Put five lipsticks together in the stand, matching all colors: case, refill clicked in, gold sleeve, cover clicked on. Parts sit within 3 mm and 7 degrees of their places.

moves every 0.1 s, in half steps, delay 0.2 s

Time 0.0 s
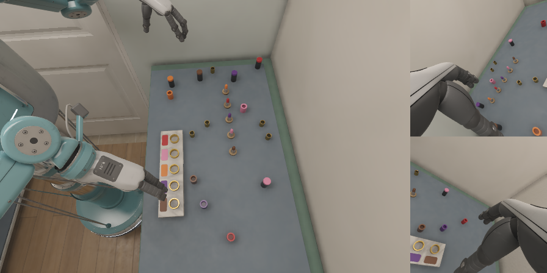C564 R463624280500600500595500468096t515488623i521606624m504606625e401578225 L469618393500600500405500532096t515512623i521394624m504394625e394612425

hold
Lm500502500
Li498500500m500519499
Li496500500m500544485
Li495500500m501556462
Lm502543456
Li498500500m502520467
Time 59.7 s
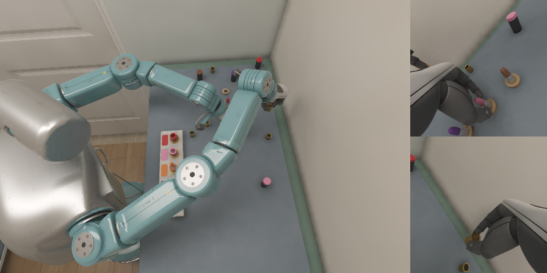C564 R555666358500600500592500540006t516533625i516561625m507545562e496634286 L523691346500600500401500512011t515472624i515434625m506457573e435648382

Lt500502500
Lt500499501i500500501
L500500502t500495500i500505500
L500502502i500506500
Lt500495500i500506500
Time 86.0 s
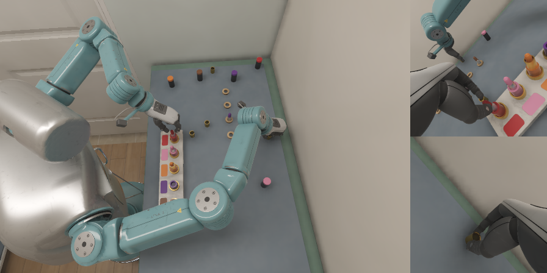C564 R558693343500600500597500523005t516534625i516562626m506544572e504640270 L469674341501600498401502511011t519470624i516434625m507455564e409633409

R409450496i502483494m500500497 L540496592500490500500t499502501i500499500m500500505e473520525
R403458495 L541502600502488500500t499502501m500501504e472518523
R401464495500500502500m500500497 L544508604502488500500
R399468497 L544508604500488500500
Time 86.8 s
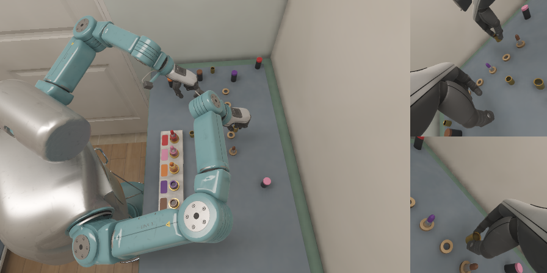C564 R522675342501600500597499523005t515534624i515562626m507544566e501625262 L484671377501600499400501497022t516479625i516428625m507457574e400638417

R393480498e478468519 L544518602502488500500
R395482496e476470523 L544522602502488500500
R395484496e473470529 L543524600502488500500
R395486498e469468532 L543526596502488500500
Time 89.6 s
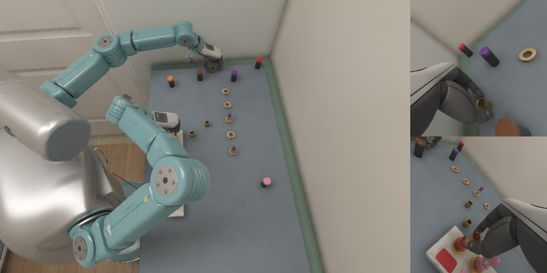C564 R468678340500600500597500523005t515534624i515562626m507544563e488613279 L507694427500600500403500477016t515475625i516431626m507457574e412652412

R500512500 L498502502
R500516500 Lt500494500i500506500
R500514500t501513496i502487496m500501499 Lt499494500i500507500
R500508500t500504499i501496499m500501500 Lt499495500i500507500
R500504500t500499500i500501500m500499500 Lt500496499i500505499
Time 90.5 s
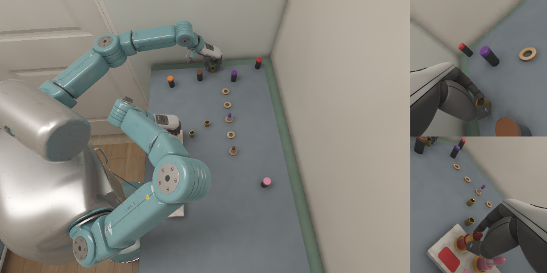C564 R468681340500600500597500523007t515532625i515564626m507544563e489615280 L506694427500600500403500477006t515469625i515439626m507457574e411652412

R510450497t500489500i500510500m500500505 L461432492500506500500m500500497
R524458495t500491500i500507500m500500506 L441428478500508500500m500500497
R551472492m500500506 L437438455500508500500i503516494m500500497
R579484485t500500499i500498500m499500506 L440452428498508502500
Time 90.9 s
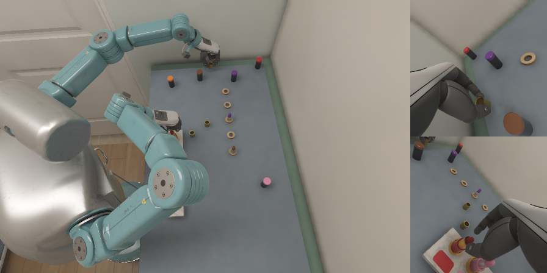C564 R469674340500600500597500523015t515527625i515569626m507544565e488611277 L502686427500600500402500479004t515467624i515439626m507457570e408648414

R596496479t500501500 L448464411498508502500m500500497e456476517
R602502479 L455472402e467476510
R604506480 L462478398498504502500m500500497e482478502
R604508480m500500501 L466480395500506502500e494478497
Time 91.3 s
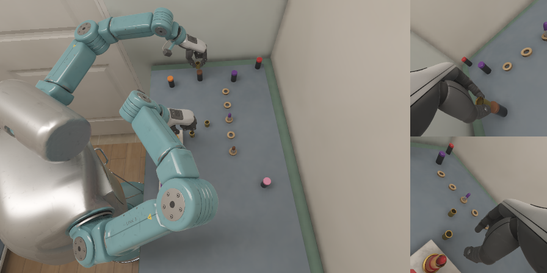C564 R484670337500600500597500523021t515522624i515572626m506543573e493614266 L490674414500600500401500484004t515467624i516440625m507456567e396643420

R602514479 L470484393500506500500
R600520479 L474488394498504500500i502515495m500499498
R595528481 L476488394498504502500
R583532485 L478490392498504502500
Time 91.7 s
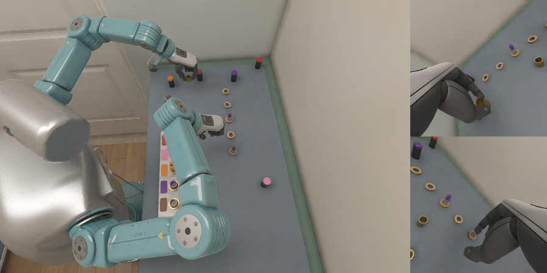C564 R506672333499600500597501523020t515522625i515571626m506543574e499620255 L482670392500600501401501487004t515467624i516440625m507456564e393639420

R555536490 L478490392498504500500e533472474
R528536495 L480492394500504500500e539468468
R510524497 L480494394e544470463
L482496391498504500500e547470455
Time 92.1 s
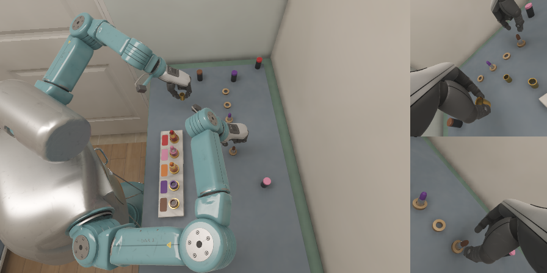C564 R523679329499600500597501523020t515522625i515571626m506543574e502627250 L477668369500600500401500490004t515467624i516439625m507455563e399634416

L484496391
L484498393
L485500401500502502500
L488504411500504500500
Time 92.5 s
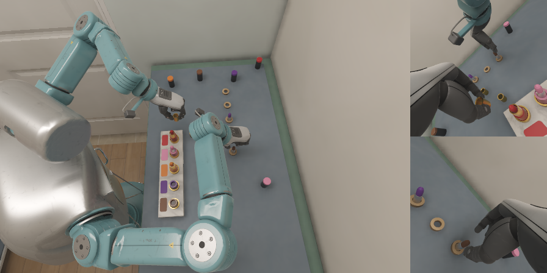C564 R525682329500600500597500523020t515522625i515571626m506543574e503629249 L473667346500600500400500492004t515467624i516439625m507455563e409627406

L493512436
L496518462
R500500502 L498514486
hold
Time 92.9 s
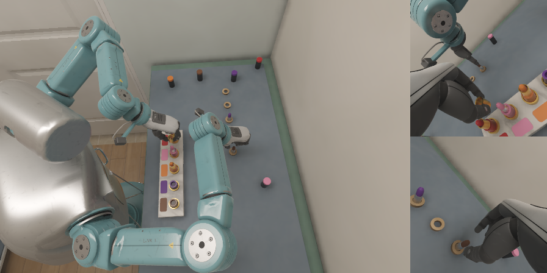C564 R525682329500600500597500523020t515522625i515571626m506543574e503629249 L470668327500600500400500494004t515467624i516439625m507455563e419623395

L500500500
hold
R500502500
R500510500 L498504496
R498520498 L497510494502500498500
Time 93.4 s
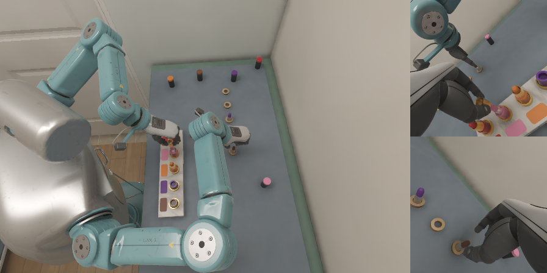C564 R525682329500600500597500523020t515522625i515571626m506543574e503629249 L470670325500600500400500494004t515467624i516439625m507455563e420623393

R500528498 L498518496
R500532500t500504500i500496500e502506502 L500524498
R500530500t500504499i500495499 L500526500e502504500
R500524500t501509498i501490498m500500498 L500522502e502504500
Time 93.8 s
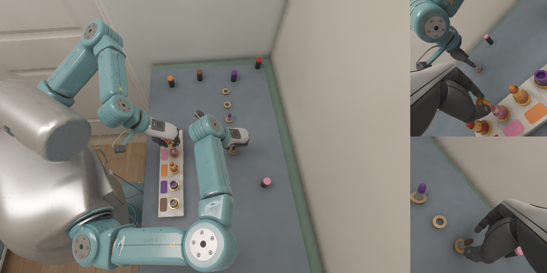C564 R524685329500600500597500523020t515522625i515571626m506543574e504630249 L470672325501600501400501494004t515467624i516439625m507455563e420624393

R500518500t500502499i500497499m500501500 L500514500
R500512500t500506499i500493499m500500499 L498512500
R500508500t499498501i499503501m500500501 L500510500
Rt500502500i500498500 L500508500
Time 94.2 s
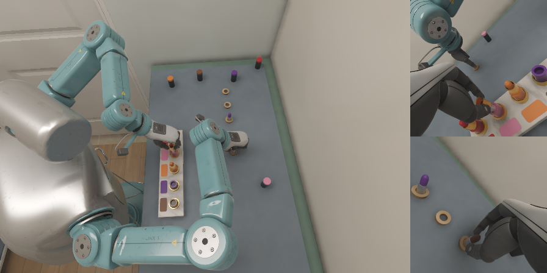C564 R524690329500600500597500523010t516529623i516563625m506543573e504631250 L470676325501600501400501494004t515467624i516439625m507455563e421625393

Rt500497501i500504501m500500501 L500506500
Ri500503500
hold
hold
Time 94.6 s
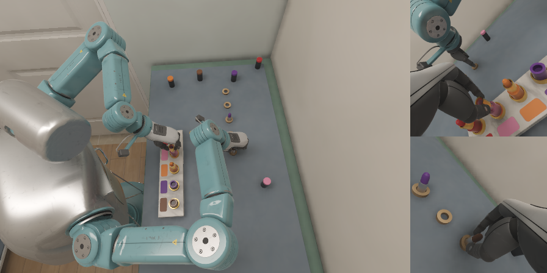C564 R524691329500600500597500523010t515529624i516564625m506543574e504632250 L470678325501600501400501494004t515467624i516439625m507455563e422626393

R500502500t500503500i499498500 L500506500
Rt500505500i500496500 L500512500
Rt500505500i500496500 L500514500t502485495
Rt500504500i500495500 L500512500t502489497i502512496
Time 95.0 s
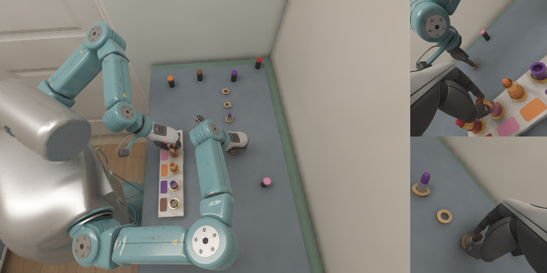C564 R524692329500600500597500523011t515529624i515565625m506543574e504632250 L470679325501600501400501494004t515467624i516439625m507455563e422627393

Rt500504500i500496500 L500510500t501496499i501504499
Rt500504500i500496500 L500506500t500501500i500499500
R500492500t500499500
R500484500t500505498i501494498m500500499 L500496500t500502500i500498500
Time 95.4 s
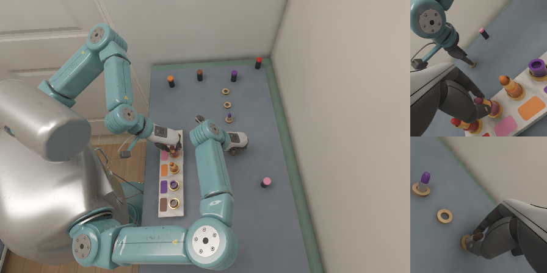C564 R524692329500600500597500523005t515533624i515561625m506543574e504632250 L470681325501600501400501494005t516467624i516439626m507455563e422628393

R500476500t501511496i502489496m500500497 L500476500t500502500i500498500
R500470500t502517494i503486494 L500454502t500506500i500494500m500500502
R500460500i502487495m500500497 L497444512500496500500t499509500i499490500m500501506
R500450500i502487495m500500497 L495446527500492500500i499492500
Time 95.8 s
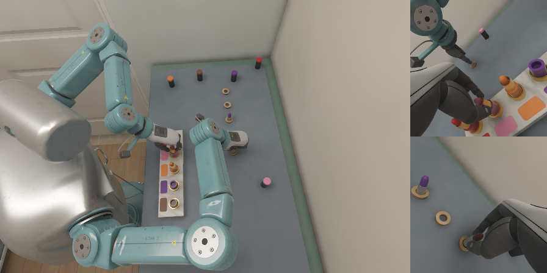C564 R524688329500600500597500523002t515534624i516559625m506544572e504630250 L470678325501600501400501494009t516470624i516436626m507455563e421626393

R500434500m500500497 L492454557500482500500t500505500m500500506e461476528
R500420500t501514495m500500497 L487464584500472500500t500501500i500501500m499500506e448480542
R498420502 L483474599500468500500t500499500
R498432502m500500497 L483482600498468502500t500499500
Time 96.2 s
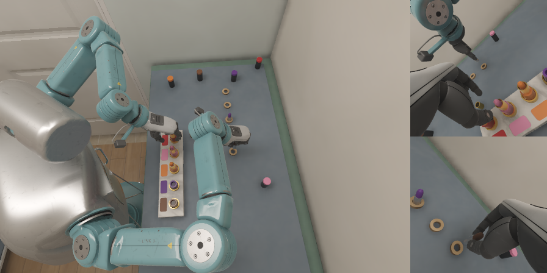C564 R525676329500600500597500523002t515535624i516559625m506544569e501625249 L469667334501600501401501484021t515478624i515427626m507456569e413621399

R500460500 L485488602498466502500m500500502
R500484500502500498500 L485492602500466502500
R500498500m500500497 L485500596502468502500
R500500500500500500500 L487510584502472500500e455510531
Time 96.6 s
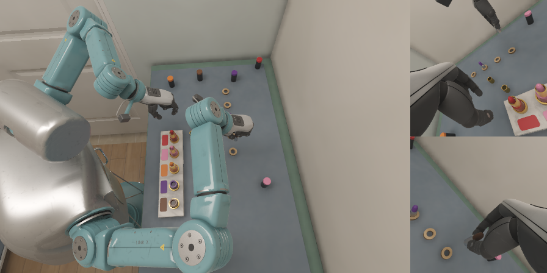C564 R524664329500600500597500523002t515535624i516559625m506544566e500621249 L465664355500600500408500461019t515477624i515429626m506457574e402623409

L492520557500482500500e468510522
Rt502514495m500501499 L495524531500490500500
L497518510
L500506502
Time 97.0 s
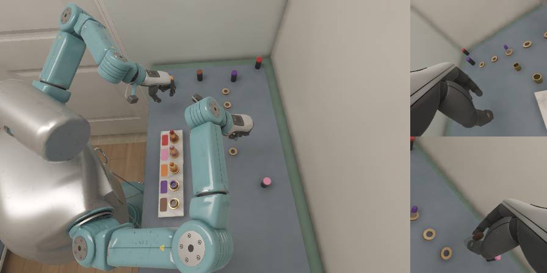C564 R524664329500600500597499523002t515535624i516559625m506544564e500621249 L463666370500600500416500446019t515477624i515429626m506457574e395625414

hold
hold
hold
B500502494
B501505483
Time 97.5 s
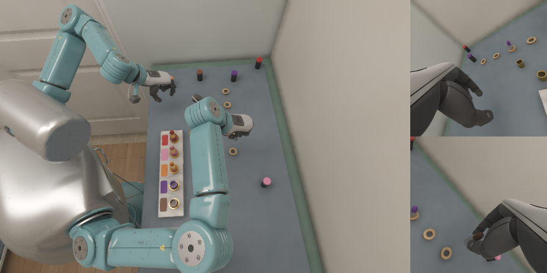C564 R524664329500600501597499523002t516535624i516559625m506545563e500621249 L463668371500600500417500445019t515477624i515429626m506457574e395626414

B503509470
B504513458
B504516448
B505519440
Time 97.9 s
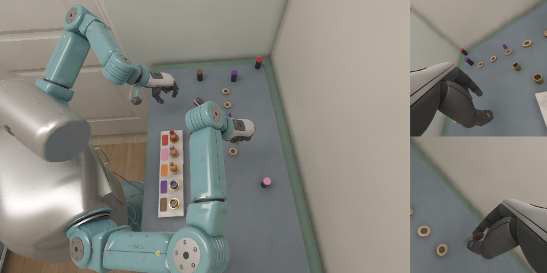C564 R525664323500600501598499518002t516535624i516559625m506545563e497621245 L466668369500600500414500449019t515477624i515429626m506457574e401626415

B506521434
B506522429
B506523426
B507523425
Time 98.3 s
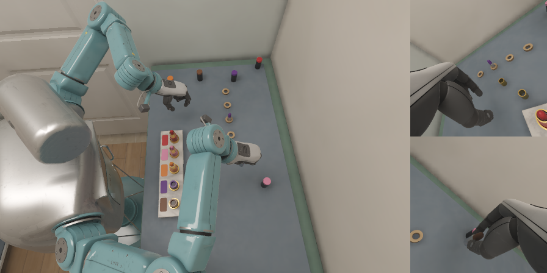C564 R528664304501600501600499500002t516535624i516559625m506545563e486621232 L477668359500600500406500465019t515477624i515429626m506457574e421626416

B507522426
B506521429
B506520434
B505518442
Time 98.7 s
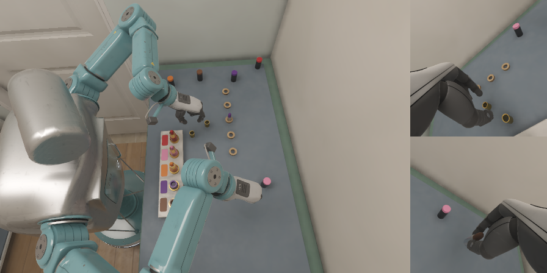C564 R525664278501600500597499477002t516535624i516559625m506545563e468621218 L489668343500600500401500488019t515477624i515429626m506457574e448626412

B504515451
B503512461
B502509472
B501505484
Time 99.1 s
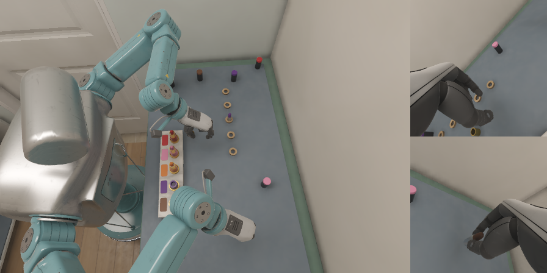C564 R519664259501600500592500460002t516535624i516559625m506545563e452621210 L496668329500600500400500506019t515477624i515429626m506457574e467626404

hold
hold
hold
hold
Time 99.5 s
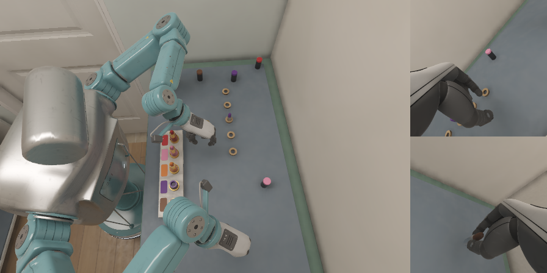C564 R517664253501600500589500455002t516535624i516559625m506545563e446621208 L497668325500600500401500512019t515477624i515429626m506457574e473626401

hold
R489490507 L508488513500494500500
R474480517 L519480530500488500500
R451482530 L534484555500480500500
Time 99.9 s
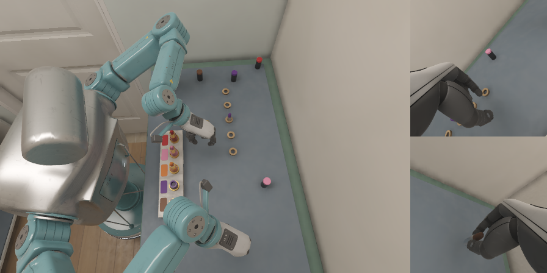C564 R516664253501600500589500455002t516535624i516559625m506545563e447621208 L497668325500600500401500511019t515477624i515429626m506457574e473626401

R434492540 L549496575500472500500
R423502549 L556510586500468500500
R419508551 L558518588500466500500e481518542
R417516551500500502500e496478517 L556526586502466500500
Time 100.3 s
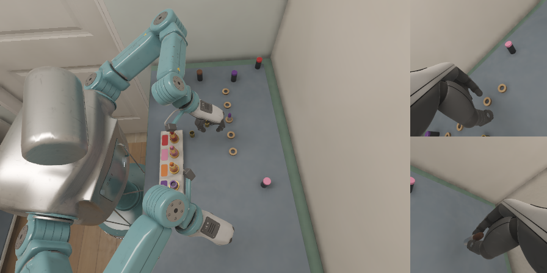C564 R505661260501600500589499455002t516535624i516559625m506545563e445619208 L505665338500600499400500495019t515477624i515429626m506457574e470627408

R419520549e498476520 L554530585502466500500
R419524549e503476528 L549540577500470500500
R423530549e510480533 L544550566500474498500
R430538544e514484537 L529550541502484498500
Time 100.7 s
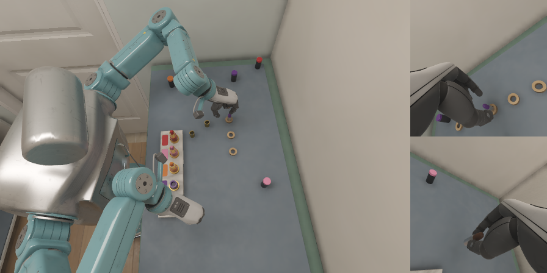C564 R488664271501600500589499455002t516535624i516559625m506545563e444614211 L517671356500600500405499470019t515477624i515429626m506457574e467631416

R442544537 L512542519502492500500
R462542522 L503526506
R483538510
R496524502
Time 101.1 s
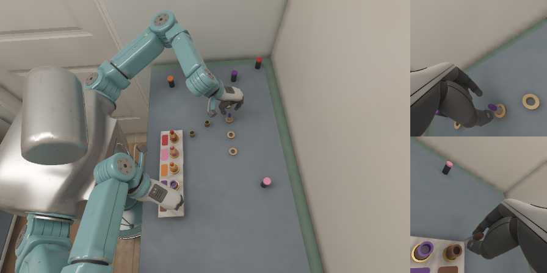C564 R473674280501600500589499455002t516535624i516559625m506545563e447611220 L522681364500600500408500460019t515477624i515429626m506457574e466637419

hold
R500500500
Rt503514495
R500500500 L502502500
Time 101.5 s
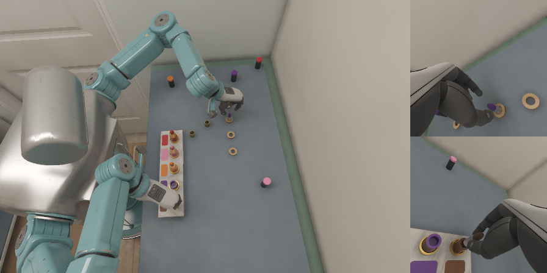C564 R473677280500600500589500455002t516535624i516559625m506545563e449612221 L522681364500600500408500460019t515477624i515429626m506457574e466637420

R500504500 L502510500
R500508500 L502520500
R500510500 L500528500
R500510500 L500532500t500498500i500504500
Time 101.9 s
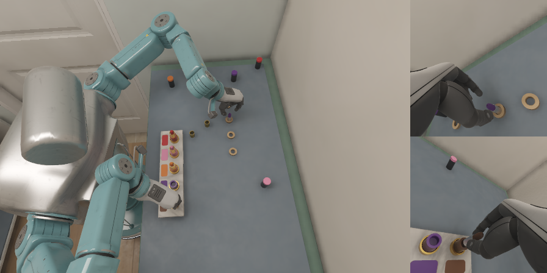C564 R473677280500600500589500455002t517535624i516559625m506545563e449612221 L522683364500600500408500460019t515477624i515429626m506457574e466638419

R500510500 L500530500i500504499
R500510500 L500528500t501493499i501508498m500500499
L500520500t500497500i500502500m500499500
L500512500t500496499i500505499m500500499
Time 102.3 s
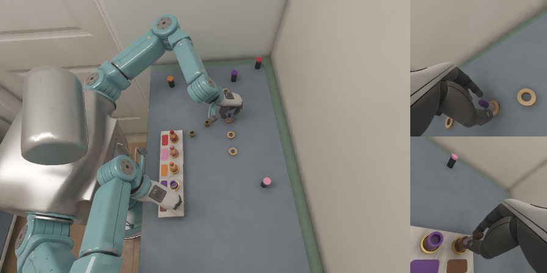C564 R473680280500600500589500455002t517535624i516559625m506545563e450613221 L523689364500600500408500460016t515476624i515432625m506457574e467640420

L500504500t499501501i499498501m500500501
Lt500497499i500503499m500501500
Lt500501501i500498501m500500501
hold
Rt501517494i503484494
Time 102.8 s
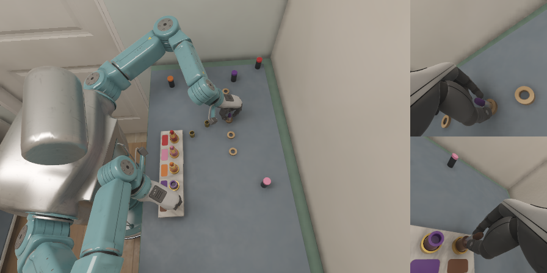C564 R473680280500600500589500455002t517535624i516559625m506545563e450613221 L523691364500600500408500460011t515472624i516435625m506457574e467642420

R500504500t502522492i504479491
R500510500i504478491
R500512500t502522491i501478490
R500512500i500477490
R498510500t504522491i504478490
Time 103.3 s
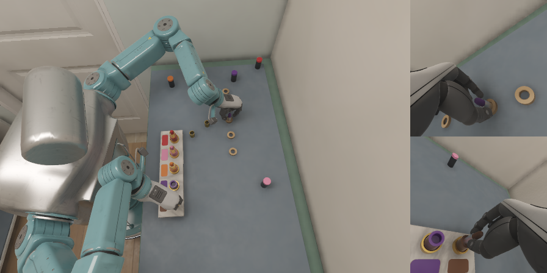C564 R473681280500600500589500455001t515536623i521559625m506545563e450613221 L523691364500600500408500460013t515473625i516434626m506457574e467642420

R498510500
hold
R500510500
Rt505521492i498477490
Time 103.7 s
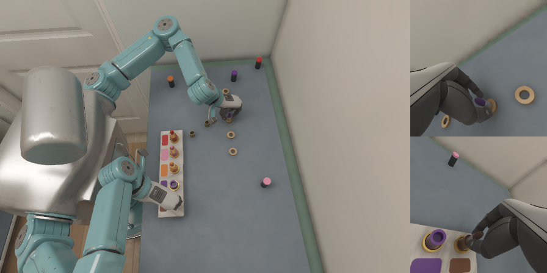C564 R472682280501600500589499455001t516536623i520559625m506545563e451614222 L522691364500600500408500460013t515473625i516434626m506457574e467642420

hold
Rt507515495i498482492
R500504500t503505499i499494498
R500500500t501500500i501500500
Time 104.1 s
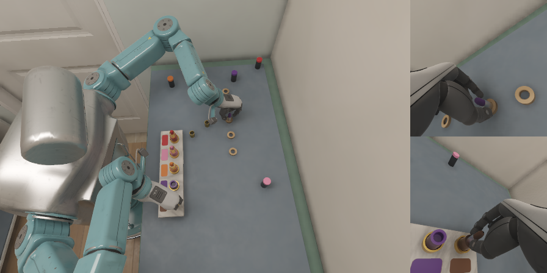C564 R472682280501600500589499455000t512537623i521558625m506545563e451614222 L522691364500600500408500460013t515473625i516434626m506457574e467642420

R500498500t501499500i501502500
R500496500t501499500i501502500
Rt501498500i501502500
Rt502494500i499505500m500499503
